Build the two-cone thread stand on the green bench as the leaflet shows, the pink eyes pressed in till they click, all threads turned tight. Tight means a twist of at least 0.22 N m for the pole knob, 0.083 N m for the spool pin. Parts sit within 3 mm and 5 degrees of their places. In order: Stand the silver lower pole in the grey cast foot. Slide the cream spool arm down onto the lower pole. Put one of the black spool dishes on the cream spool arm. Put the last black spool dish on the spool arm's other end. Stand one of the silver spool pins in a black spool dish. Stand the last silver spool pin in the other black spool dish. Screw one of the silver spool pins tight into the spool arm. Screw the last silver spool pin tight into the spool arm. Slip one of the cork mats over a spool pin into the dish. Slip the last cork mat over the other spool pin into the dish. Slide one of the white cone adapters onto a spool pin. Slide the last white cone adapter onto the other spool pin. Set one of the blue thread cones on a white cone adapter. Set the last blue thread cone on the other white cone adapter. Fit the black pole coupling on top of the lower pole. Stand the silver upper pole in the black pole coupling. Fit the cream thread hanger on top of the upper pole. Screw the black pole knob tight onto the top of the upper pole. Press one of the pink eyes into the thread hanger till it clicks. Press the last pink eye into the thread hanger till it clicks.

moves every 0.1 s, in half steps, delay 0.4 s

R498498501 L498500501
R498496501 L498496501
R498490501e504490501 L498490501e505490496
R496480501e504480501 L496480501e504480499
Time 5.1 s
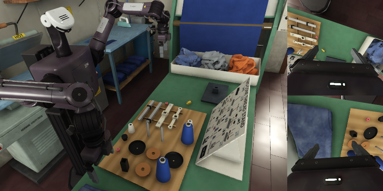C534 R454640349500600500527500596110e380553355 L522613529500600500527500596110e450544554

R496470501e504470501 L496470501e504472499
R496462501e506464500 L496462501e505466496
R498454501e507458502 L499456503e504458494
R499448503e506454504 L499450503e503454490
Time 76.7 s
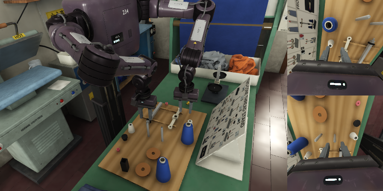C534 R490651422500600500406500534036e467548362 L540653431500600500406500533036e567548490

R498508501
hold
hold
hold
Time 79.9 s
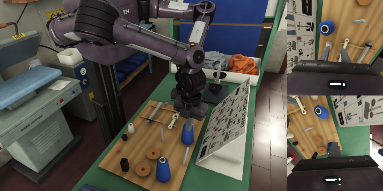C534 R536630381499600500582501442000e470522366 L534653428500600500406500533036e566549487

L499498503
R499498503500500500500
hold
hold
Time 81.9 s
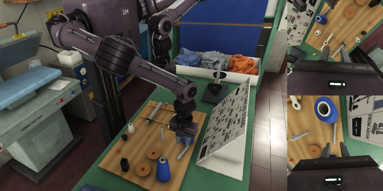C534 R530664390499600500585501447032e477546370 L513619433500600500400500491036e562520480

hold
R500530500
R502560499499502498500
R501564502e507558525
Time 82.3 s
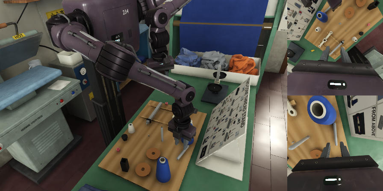C534 R529669391500600500576500435032e476550370 L511613435500600500401500483036e561515482

R501552502e499554520
R499536503e499540515
R496520501500500500468
R498506501
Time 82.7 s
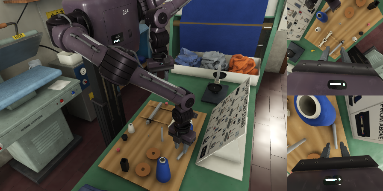C534 R529677391500600500575500434032e477555373 L511613435500600500401500483036e561515482

hold
hold
hold
hold
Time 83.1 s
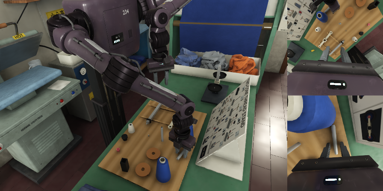C534 R529684391500600500575500434032e477563375 L511613435500600500401500483036e561515482

hold
R494494496
R491486493
R492466495
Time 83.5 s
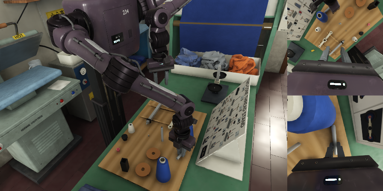C534 R529685391500600500575500434011e477563376 L511613435500600500401500483036e561515482

R494448496501502497500
R497440499508506493500
R499440504518510485500
R502444506525516476500
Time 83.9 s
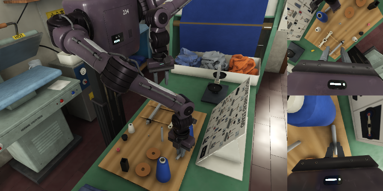C534 R528683390500600500575500434011e476562374 L511613435500600500401500483036e561515482

R505448507529520468500
R507450506530520466500
R507450508530518466500
R509450507529518464500
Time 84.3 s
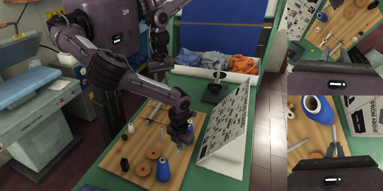C534 R528670390509599508571499430011e470554365 L511613435500600500401500483036e561515482

R509450507527520463500
R508450505524520461500
R507452506522520462500
R500460511522518460500
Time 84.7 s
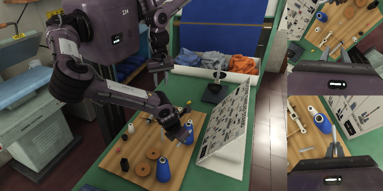C534 R530659391536590526560499420011e450553353 L511613435500600500401500483036e561515482

R492470518519518459500
R484480525517518460500
R477486530517520460500 L501500496
R475490530515520458500 L511510460
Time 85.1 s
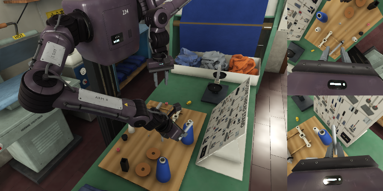C534 R532650392560573533548499412011e430556349 L511613435500600500401500483036e561515482

R474490529513518459500 L520520422500502500500
R474490527512518457500e493560528 L526524403
R474490527510518458500 L526524403500502500500
R477490523508516465500 L522518422
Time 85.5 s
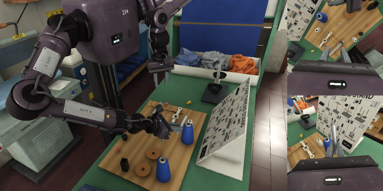C534 R528644397585543530533499406011e417564352 L511613433500600500401500484036e561515481

R482490521506512475500 L516512445
R489492517502508482500 L509508467
R493496511500504489500 L506504481
R496498508501502496500 L503500490
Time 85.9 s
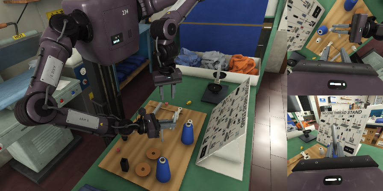C534 R523643402596516521521499402011e414577358 L516618415500600501401500485036e556519470

R499498504501502497500 L501500497
hold
hold
hold
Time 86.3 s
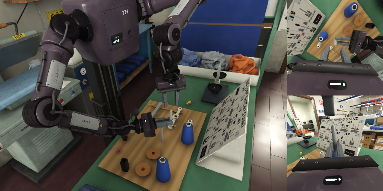C534 R520641404599501515515499401011e414584363 L519620405500600500401500485036e552521464

hold
hold
R501498504 L501498504
L502498506
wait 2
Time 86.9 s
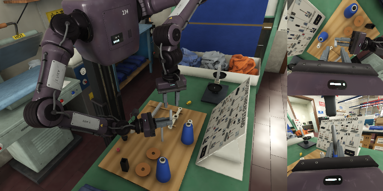C534 R520641405599500514514500401011e414585363 L519620405500600500401500485036e552521464

hold
L496522501500502500500
L496544499
L496550501
L499544503498500501500
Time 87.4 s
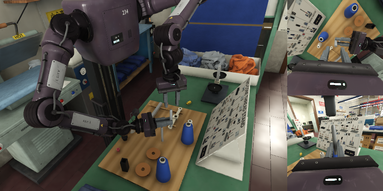C534 R520641405599500514514500401011e414585363 L520620405500600500401500485036e553521465

L499532504
L499518504
L499508503
hold
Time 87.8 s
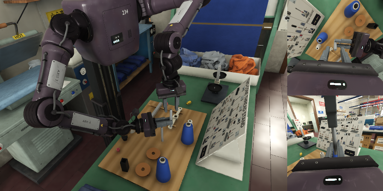C534 R520641405599500514514500401011e414585363 L519628404500600500401500486036e552526462

hold
L499498504500500500464
hold
hold
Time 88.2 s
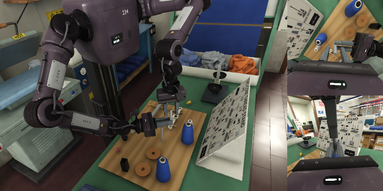C534 R520641405599500514514500401011e414585363 L519633404500600500401500486036e552529462

hold
hold
hold
hold
hold
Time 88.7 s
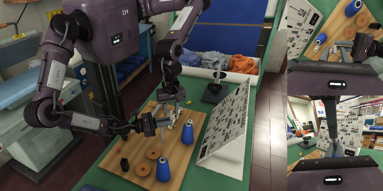C534 R520641405599500514514500401011e414585363 L519633405500600500401500486034e552529462

hold
hold
R499500504500500500525
hold
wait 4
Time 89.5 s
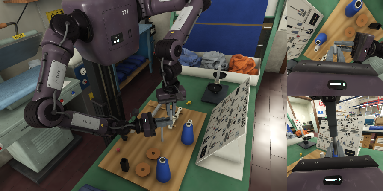C534 R520641405599500514514500401011e414585364 L519633405500600500401500486011e552529462

hold
hold
R485498499
R456498497
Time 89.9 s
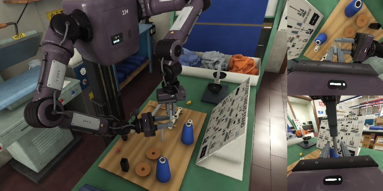C534 R520642405599500514514500401036e414585364 L519633405500600500401500486011e552529462

R452502498498498511500 L510492522500478500500e513492517
R477510506496498529500 L524484555500440500500
R498516513494500541500 L538480569500414500500
R504518518493500545500 L545484558500406500500
R502516516494498547500 L545490535500406500500
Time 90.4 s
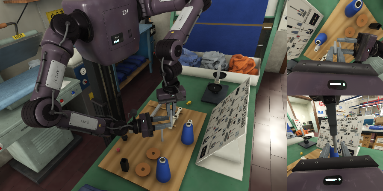C534 R516642404599500514514500401036e411584363 L519633405500600500401500486011e552529462

R497516514494498547500 L540494517500406500500
R493516511492498548500 L539496507500404500500e510502522
R494516513492498548500 L538496505500404500500e506490517
R494516513494500547500 L541494506500406500500e506500515
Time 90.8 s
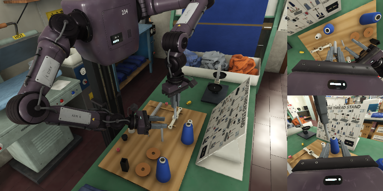C534 R513645406595528514514500401036e408575358 L526630416500600500424500435011e561529474

R495514515494500547500 L541494508500406500500e506500515
R495514515492498548500e572484486 L542496510500404500500e505494513
R493514515492498548500 L541496508500404500500e506500515
R492512514492498548500 L541496508500406500500e506504515
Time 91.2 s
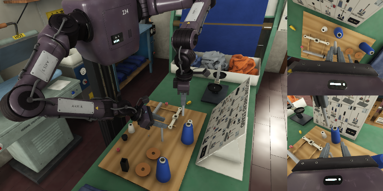C534 R513649408579560512516500401036e410568354 L535629418500600500487500401011e564530480

R491512512492500548500 L539496509500406500500e505498513
R491510512492500548500 L539494509499404498500e505500513
R490510514493500550500 L539494507500404500500e504504511
R490508512493500545500 L539496507500404500500e500496506
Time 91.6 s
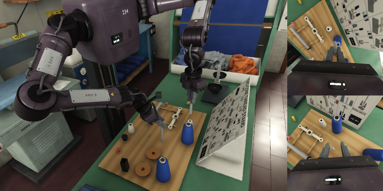C534 R511652411554584509516500401036e424566352 L545628419500600500556500417011e565530484

R491504512495500538500e585492535 L541494506500406500500e501500508
R491504510497500527500e566482529 L539494507500406500500e503506509
R494500507497500516500e543482518 L539494507500404500500e502500506
R495500504499500509500e523490511 L532496507500414500500e501502504
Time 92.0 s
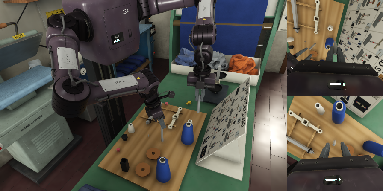C534 R510654413522598504517500401036e447566357 L554628421500600500597500476011e566530488

L527494503499430498500e501506504
L518496502499448498500
L509498501500470500500
L504498501500486500500
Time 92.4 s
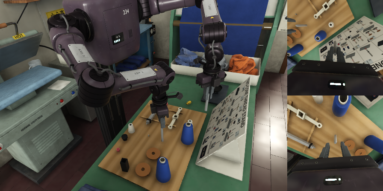C534 R509655414502600501517500401036e461564362 L562627422499600501593500538011e567530490

hold
R496500501
hold
L496498501500500500500
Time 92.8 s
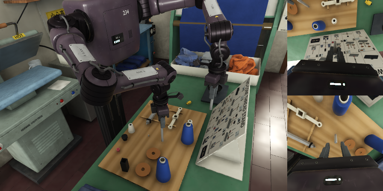C534 R509655415500600500517500401036e462564363 L568626422500600500564500576011e568531492

hold
hold
R497500499 L496498499
R495500498
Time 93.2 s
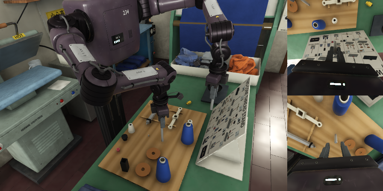C534 R508655415500600500517501401036e462564363 L569626422500600500562500579011e568531492

L496498499
hold
R498498501
R498502501
R500520500e511494507
R499540498497500499500e516492509
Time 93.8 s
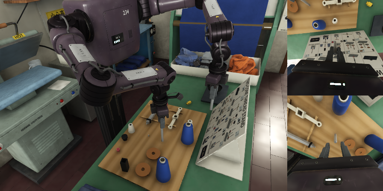C534 R508656414500600501517501401036e462564362 L568626422500600500561500579011e568531492

R499544498e512504510
R498540501
R496528501
R498516501500500500464
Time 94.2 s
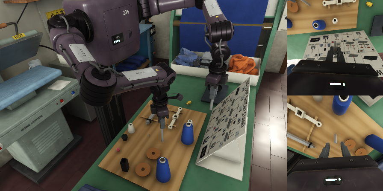C534 R508658414499600500517501401036e462563363 L568626422500600500562500579011e568531492

R496508501
hold
hold
hold
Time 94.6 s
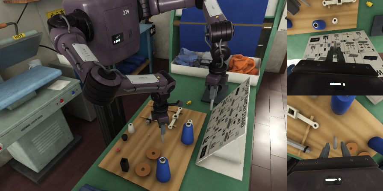C534 R509666414500600499517499401036e464565365 L568627422500600500562500579011e568531492

hold
L496498495
R498490501 L486494469
R498480501 L477492442
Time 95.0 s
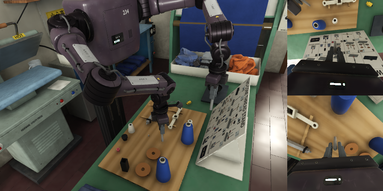C534 R508667414500600499517499401012e464566365 L568626422500600500562500579011e568531492

R497464499500490500500 L475492439499498498500
R497454497500476500500 L479494448
R499460498500454500500 L486496469
R497474499500432500500 L493496488
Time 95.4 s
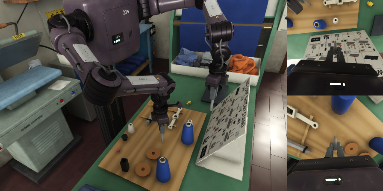C534 R508667414500600499517499401011e464566365 L567626419499600500562500579011e567531489

R496482501500422500500 L497496499
R497482499500422500500
R497482497500422500500
R499482496500424500500
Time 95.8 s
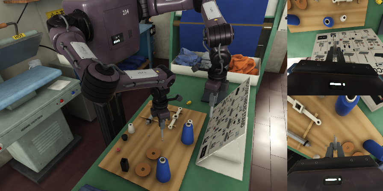C534 R508659413500600499535499406011e464560363 L563625408500600500561500579011e563532479

R497486497500434500500
R497488499500450500500
R498492501500468500500
R498496501500482500500
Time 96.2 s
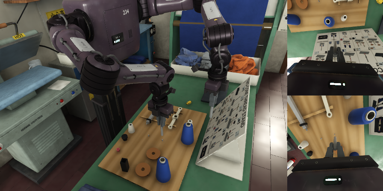C534 R508655413501600500582499442011e466554362 L563625408500600500561500579011e563532478

hold
hold
R498498501500500500500
B500502507
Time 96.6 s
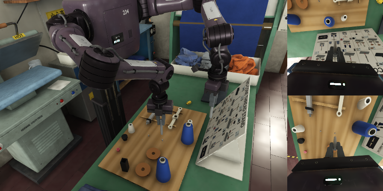C534 R508653412501600500598499478011e466550362 L563625407500600500561500579011e563532478

B501507519
R499498504 B501512532
L503500508 B501516543
B501519554
